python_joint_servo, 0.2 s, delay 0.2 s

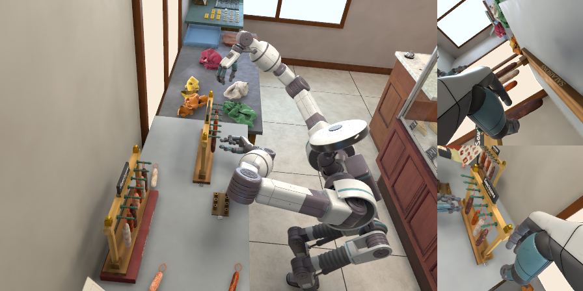R joints -22 104 95 78 112 -95 -30, 655 -605 344, 1 0 -100, 77 64 0, 37, tips 22 29 153, 30 87 155, 6 86 154. L joints 144 10 -109 128 0 -76 24, 643 -249 154, 100 -2 -3, 2 100 1, 19, tips 21 -31 153, 22 -85 155, 9 -54 87. Torso joints 275. Base. Camera 685 1245 1332, -1 -78 -62, -100 -5 8
right.servo_j([-0.390, 1.807, 1.667, 1.357, 1.948, -1.664, -0.525])
right.gripper.move(0.037)
right.move_thumb(0.022, 0.029, 0.153)
right.move_index(0.030, 0.087, 0.155)
right.move_middle(0.006, 0.086, 0.154)
left.servo_j([2.510, 0.169, -1.910, 2.226, 0.002, -1.330, 0.419])
left.gripper.move(0.019)
left.move_thumb(0.021, -0.031, 0.153)
left.move_index(0.022, -0.085, 0.155)
left.move_middle(0.009, -0.054, 0.087)
torso.move(0.275)
base.move(0.000, 0.000, 0.000)

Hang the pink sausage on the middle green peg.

right.servo_j([-0.390, 1.807, 1.667, 1.358, 1.948, -1.663, -0.526])
left.servo_j([2.523, 0.275, -1.845, 2.300, 0.224, -1.452, 0.445])
left.gripper.move(0.031)
left.move_thumb(0.021, -0.022, 0.153)
left.move_index(0.022, -0.094, 0.155)
left.move_middle(0.009, -0.054, 0.091)
